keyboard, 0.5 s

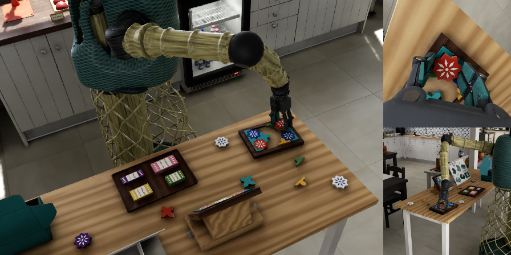R 342 1301 1339, 12 99 -6, 65 -13 -75, 63. Base. Camera 2134, -4 70 71, 100 6 0

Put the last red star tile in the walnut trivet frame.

> a2 f3 w2 i1 j2 x11
